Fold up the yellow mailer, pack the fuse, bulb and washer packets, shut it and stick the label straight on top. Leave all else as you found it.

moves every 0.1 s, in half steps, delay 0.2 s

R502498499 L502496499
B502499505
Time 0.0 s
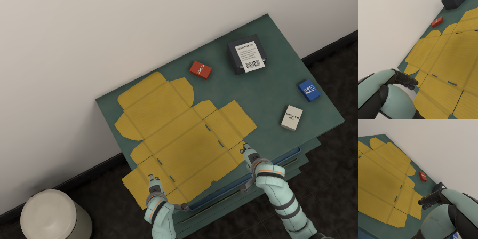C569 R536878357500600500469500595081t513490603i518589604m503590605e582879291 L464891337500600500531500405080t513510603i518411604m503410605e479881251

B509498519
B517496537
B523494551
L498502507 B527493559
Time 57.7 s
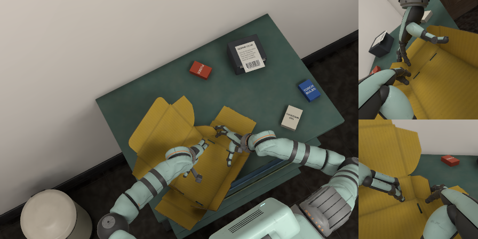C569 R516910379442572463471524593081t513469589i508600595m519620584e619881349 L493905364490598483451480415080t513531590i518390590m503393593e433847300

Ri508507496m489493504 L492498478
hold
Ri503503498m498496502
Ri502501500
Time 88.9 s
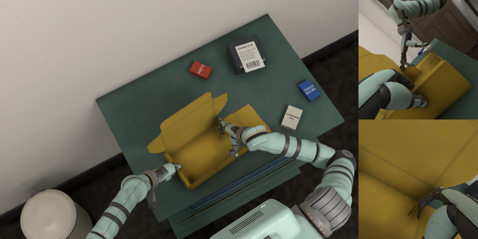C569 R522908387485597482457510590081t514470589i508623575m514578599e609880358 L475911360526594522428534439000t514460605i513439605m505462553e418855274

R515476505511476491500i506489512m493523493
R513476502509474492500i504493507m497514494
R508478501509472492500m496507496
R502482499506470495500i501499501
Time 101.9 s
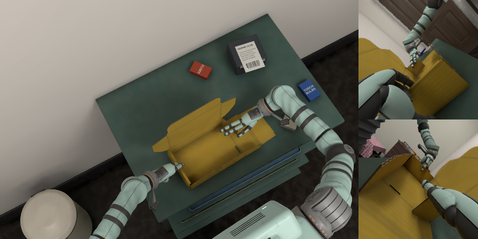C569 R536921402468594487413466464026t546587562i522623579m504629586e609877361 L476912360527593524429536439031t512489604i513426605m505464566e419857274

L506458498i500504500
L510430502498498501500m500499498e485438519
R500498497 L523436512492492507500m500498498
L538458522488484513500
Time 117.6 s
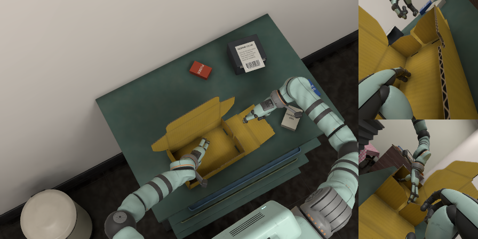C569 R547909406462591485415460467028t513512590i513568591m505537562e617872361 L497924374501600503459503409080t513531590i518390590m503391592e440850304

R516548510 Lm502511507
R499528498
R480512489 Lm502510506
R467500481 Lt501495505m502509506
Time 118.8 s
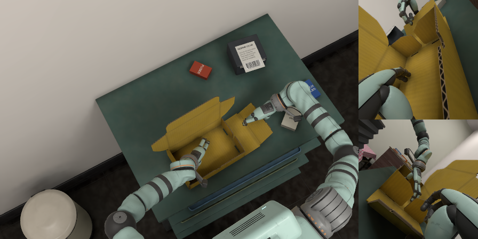C569 R541911403461591485415458467030t512510591i513568591m505537562e615875359 L497924374501600503459503409080t513531589i518390590m503391592e440850304

R450450470509500474500 Lm502505505
R439458463509500474500t500500499 Lt502495503
R435470461509500477500 Lm502505504
R433482460509500479500t501501499e460492527 Lt502496503m502504504
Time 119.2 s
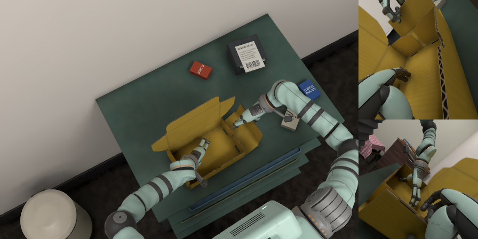C569 R531901396480598492409479465030t512510591i513568591m505537562e615868365 L497924374501600503459503409080t513531589i518390590m503391592e440850304

R433498460505500485500
R435510461502500490500t502502499
R456512474 Lm502504504
R480508489498500501500 Lm503503504
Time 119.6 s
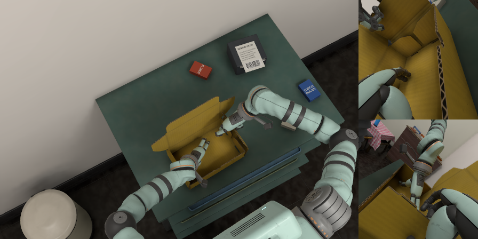C569 R519899389493600498407493464033t511508591i513568591m505539562e606866371 L497924374501600503459503409080t513531589i518390590m503391591e440850304

R518488511t503508498m500497500 Lt503496504
R554466535t502507498
R575456546t501504498m500497500 Lm500509505
R582458551t500502499m500499499 Lt503496505m499510506
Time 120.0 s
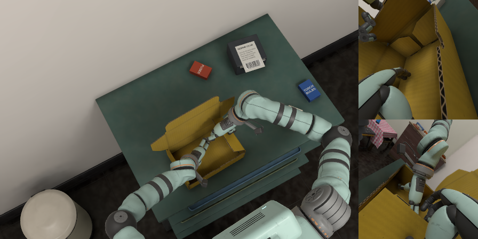C569 R521895390494600499407494464028t514512590i513568591m505537563e609863372 L496924374500600502458502409080t513531588i518390589m506385590e440850304

R584468551498498501500t500500499m500500499 Lm499511506
R586480553497498503500t499497501e539478487 Lm499512507
R589494553494496508500
R590504552492492515500t499497501 Lm499513507
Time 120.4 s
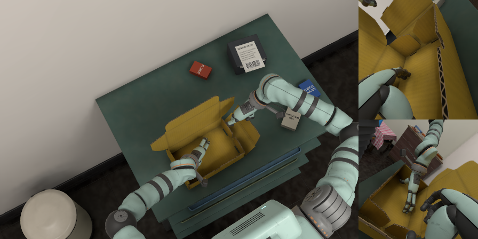C569 R537889400493600498407492463026t514514590i513568591m505536562e620855370 L497924374500600501458501409080t512532589i517390589m505385589e440850304

R593510552492490518500 Lt504495504i501500501m499514507
R589512550493490517500 Lm499515507
R557508532496492511500 Lm499515507
R520502511498496504500 Lm499516507
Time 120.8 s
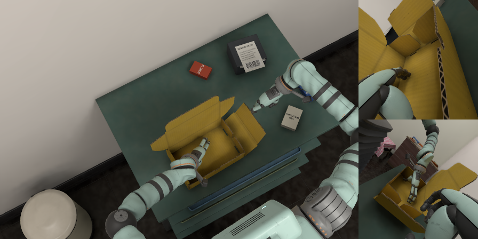C569 R557890411481598491411479459029t513511591i513568591m505536562e624855367 L497924374500600501458501409080t512532589i518389589m504386589e440850304

Lt504495505i500501501m499516507
Lm499517508
Li500502501
Lm499517508
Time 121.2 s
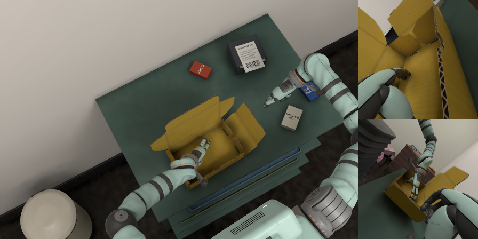C569 R562890413478597489413475457029t513510591i513568591m505536562e624854367 L497924374500600501458501409080t513532588i518389590m504387589e440850304

R500500500
Lt504494505m499517508
R499500498
Lm500517508
Lt504494505
Lm500517509
Lt504494505i500501500
Lm499517509
hold
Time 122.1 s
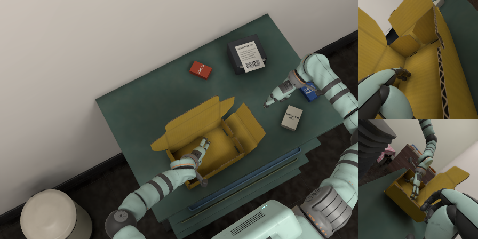C569 R562891413478597489413476457029t513510591i513568591m505536562e624855367 L497924374500600502458502409080t513532588i518391590m503389590e440850304

hold
Li500499500m500518509
Rt501498504i500504505 Lt504494506
Rt501492510i499511511
Rt500485512i500517512
Rt499482509
Rt500487503i501509501 Lt503494505
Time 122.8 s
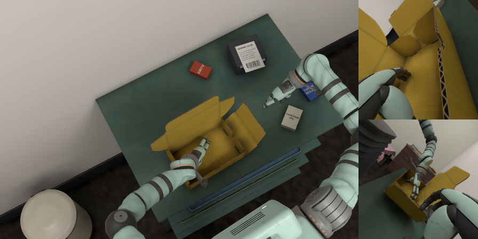C569 R562891413478597489413476457043t514503600i512580602m505536562e624855367 L497924374500600502458502409080t513531589i518390590m504389591e440850304

Rt500493500i501503500
hold
Rt499499500
hold
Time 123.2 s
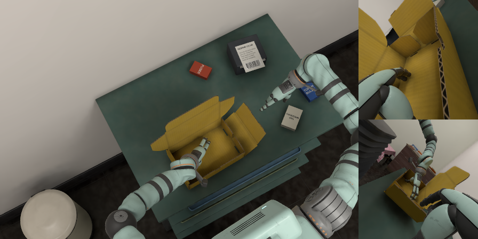C569 R562891413478597489413476457060t513490603i513589604m505536562e624855367 L497924374500600502458502409080t513531589i518390590m504389591e440850304

Rt500510501i505497501m500498492 Lm499518509
Rt499516502
Rt498526503
Rt497517503
Rt498511501
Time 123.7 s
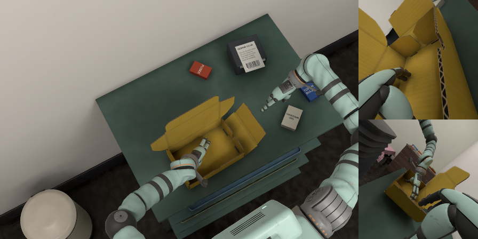C569 R562891413478597489413476457048t512499605i517586605m505535555e624855367 L497924374500600502458502409080t513531589i518390590m503389591e440850304

Rt501512498
Rt502512498 Lm500518508
Rt502511498
Rt502507498 Lt503493505
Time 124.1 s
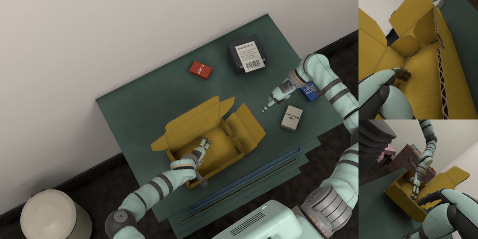C569 R562891413478597489413476457029t511519607i518586605m505534554e624855367 L497924374500600502458502409080t513531589i518390590m503389591e440850304

Rt501505499
hold
Rt500501500
hold
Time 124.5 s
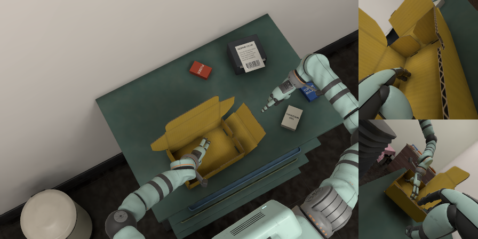C569 R562891413478597489413476457019t513528605i518586605m505534554e624855367 L497924374501600503458503409080t513531588i518390590m504389591e440850304

R492520497498502504500 Lm499518508
R481562490492502512500
R480584489489502518500
R485582492490502519500
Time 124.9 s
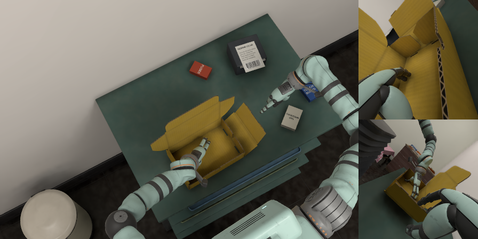C569 R560897412474596487414471458019t513529605i518586605m505534554e622859366 L497924374501600503458503409080t513531588i518390590m503389591e440850304

R480552489495500515500 Lm500518507
R466510479498500507500
R455482473
R452474470
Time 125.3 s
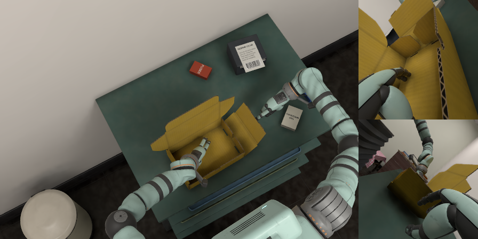C569 R554908409463591482418459460019t513529605i518586605m505534554e617868364 L497924375501600503458503409080t513532588i518390590m503390591e440850304

R450474470 Lt502493507
R444474466498500504500i499497502
R433476460497500505500i499493502 Lm500518508
R424480455495500507500i499492502
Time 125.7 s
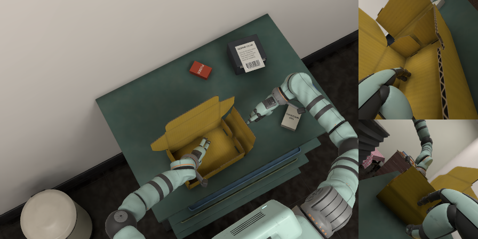C569 R543903402463591482418459461018t513529605i518585605m505534554e617870362 L497924375500600502458502409080t513531589i518390590m503389590e440850304

R432490458495500510500
R452506470495500510500i500501500
R471522482497500508500i501509498 Lt503493505
R485534492i502516496
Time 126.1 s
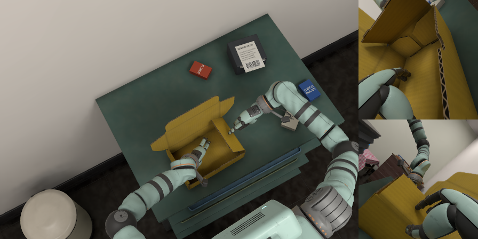C569 R528902394457588479421452462014t513529605i517577607m505534554e613875361 L497924374500600502458502409080t513531589i518390590m503389590e440850304

R492536494502500496500i502517494
R495526491510500481500i503516493
R495516491516500470500
R492510494516500467500i501502499
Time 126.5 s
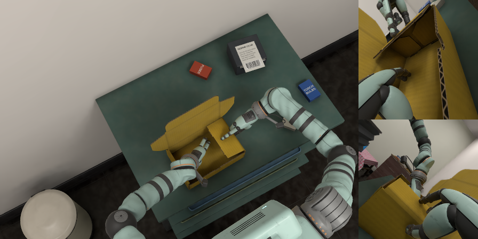C569 R527908392461590481419457461023t513528605i519594602m505534554e611877360 L497924375500600502458502409080t513531589i518390590m503389590e440850304

R493508495516500467500t500502498 Lm500518509
R495506497515500466500t500501499i500501500
R496504498513500473500
Rt501501499i501503499m499499500
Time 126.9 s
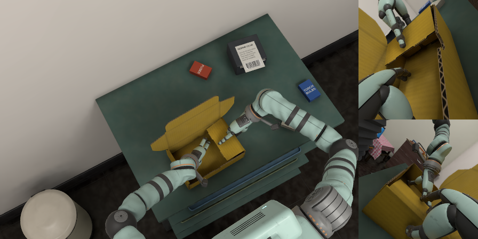C569 R527910392487599494411486457025t512528604i520597601m505534553e610872365 L497924374500600502458502409080t513531589i518390590m504389591e440850304

Rt502501499i501502499
hold
hold
Rt504501500i498487506m501501501 Lt502493506
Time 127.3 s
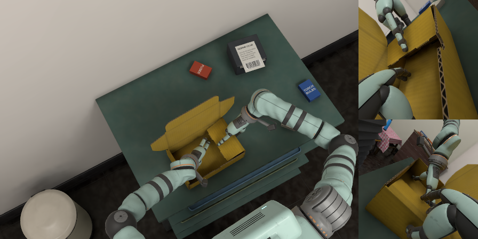C569 R527911392490599496410489457026t514528603i520600599m504533553e610870366 L497924374501600502458502409080t513531589i518390590m504389591e440850304

Rt504500500i497486506
Rt506501499m501501502
Rt505503499i499495502
Rt505504499i501499501 Lm499518508
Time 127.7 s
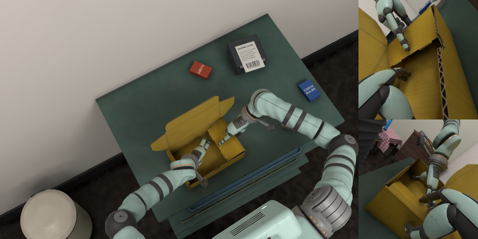C569 R527911392490599496410489457023t518527603i518591604m505534554e610870366 L497924374501600502458502409080t513531589i518390590m504389591e440850304

Rt502503499i502500500m500499501
Rt497502499m499499500
hold
hold
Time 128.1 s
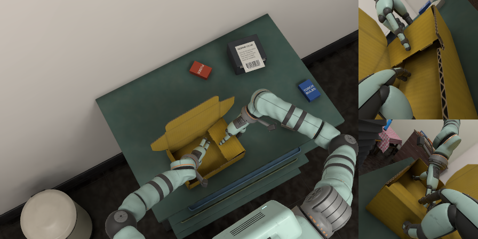C569 R527911392490599496410489457021t520528603i519590604m505534554e610870366 L497924374501600502458502409080t513531589i518390590m503389591e440850304

R498502501500500497500t494492501i496498500m501501504 Lt502492506
R497502500502500496500t496498500i494492502m501503507
R499502498503500492500t496499500m501503506
R499504498504500489500t499503500i497494501m500502504
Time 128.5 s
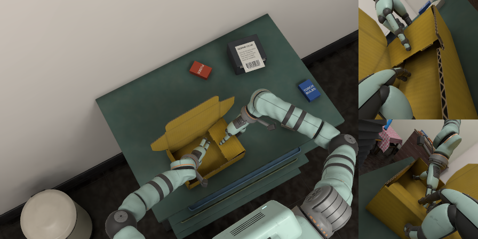C569 R526911392492600497410491457024t515524603i516587605m505534556e610870366 L497924374500600502458502409080t512531589i518390590m503389591e440850304

R498506501505500488500t499503500m500501502 Lt503493506m500519508
R497506500505500488500i499498500
R497508500505500488500
R497508500505500488500t500502500m500501502
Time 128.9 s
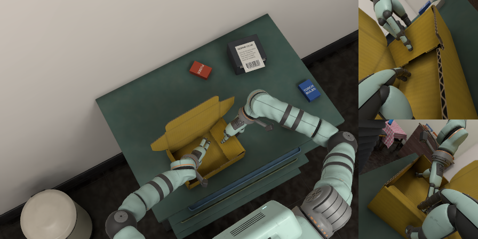C569 R527911392501600501410501457018t513527603i513579607m506536558e609868368 L497924374500600502458502409080t513531589i518390590m503389591e440850304

R500506500503500492500i500501500
R500506500
Ri500501500
R501506502i500499500
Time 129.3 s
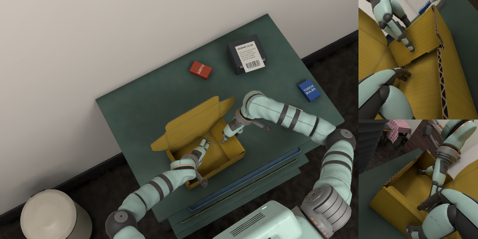C569 R526911392506600503410507457017t513528603i513579607m506536556e607867370 L497924374501600502458502409080t513531589i518390590m503389591e440850304

R503504503
Lt503492506
R503504503t500502499
R504502502 Lm500519508
hold
Rt500501500
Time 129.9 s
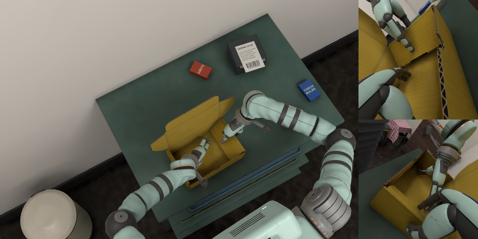C569 R527911392506600504410507457017t513529603i513580606m506537557e608867370 L497924374501600502458502409080t513531589i518390590m503389591e440850304

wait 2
R500506500502500496500
R497508500502500493500
R497510500502500490500 Lt502492506
R497510500502500490500 L498518494
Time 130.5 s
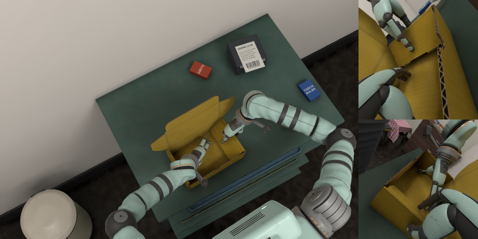C569 R527911392509600505410510457016t513529603i513580606m506537557e607866370 L497924374500600502458502409080t513531589i518390590m503389591e440850304

R499510498502500493500 L499504493
R499510498502498496500 L501490492496502501500
R500510500 L502488487496516501500m501516506
R502510499499500498500 L505492485496528501500t501498502m501510503e500460516
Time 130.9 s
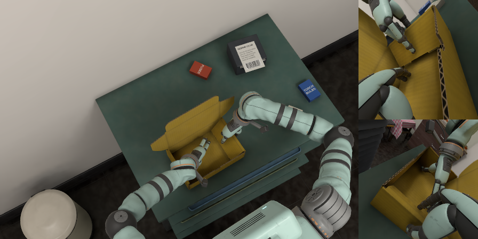C569 R526912392513599507411515457017t513529603i513579606m506536555e606866371 L497923374500600502457502410080t514526593i518390590m503397595e440849304

Rt500503499i500497500 L507492483496532501500t499505497m501503501e504458517
R503508500496500501500t500504499i500496501m500500504 L508492485497534500500t498507495m501498500e505464514
R506508500494500505500t500506498i500495501 L508492485499534498500t498506495m500492498
R506506500495500507500t500507498i500494501m500500503 L507492486500530500500m500487495
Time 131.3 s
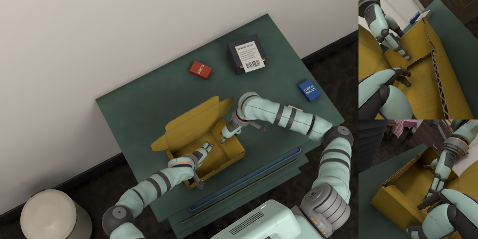C569 R526912392513599507411515457017t513528603i513579606m506537555e606866371 L498921371500600500440500420080t515526593i518390590m504405597e440841307

R507506502495500507500t501508498i500493501 L503494492500518500500m500488494
R506504500495500507500t501509497i500493501 Lt500501499m500492495
R504504499497500505500t501511497i500493501 L503498497498502501500
Rt501511496i500493501m499500502 Lm500498499
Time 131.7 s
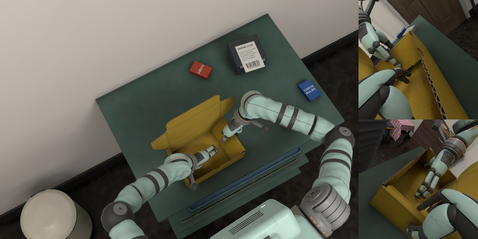C569 R527912392508600504410509457015t513529603i513576607m506537555e608867370 L499921369500600500427500432080t513531589i518390590m504392592e440839307

Rt501513495i500493500 L500498497500500500500
Rt501513495i500492500m500499501
Rt501514494i500492500m500499501
Rt502516494i501492500
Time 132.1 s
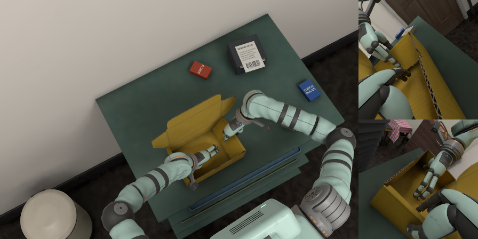C569 R527912392506600504410507457013t513530603i513572608m505538556e608867370 L499921369500600500427500432080t513531589i518390590m504389591e440839308

Rt502517493i501492500m500499501
Rt502518493i501491500m500499500
Rt502520492i500491500
Rt502520491i500491499
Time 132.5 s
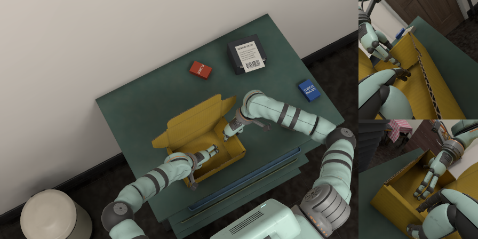C569 R527912392507600504410508457010t513530603i513568608m505538555e608867370 L499921369500600500427500432080t513531589i518390590m504389591e440839308

Rt503521490i501490499
Rt503522490i501490499m500499500
Rt504534488i503477492
Rt504539485i502477491
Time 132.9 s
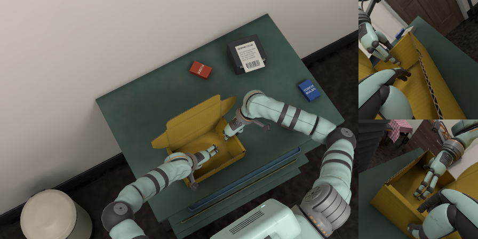C569 R527912393507600504410508457007t513532603i513564607m505539555e608867370 L499921369500600500427500432080t513531589i518390590m504389591e440839308

Rt505539483i502478491
Rt505538481i502477492m500499500
Rt505536480i505490500m498493497
Ri505490501
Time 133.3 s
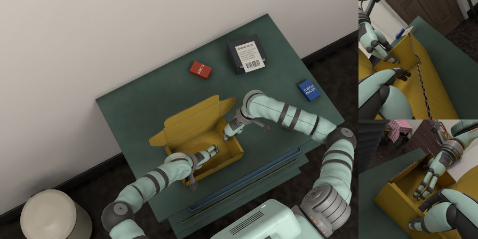C569 R527911392506600504410507457000t513538605i513564605m505538554e608867370 L499921369500600500427500432080t513531589i518390590m504389591e440839308

Rt504534481i504488500m497493497
Ri502486499m498493497
Rt503533481i502488500m500494499
Ri502488500m502497501
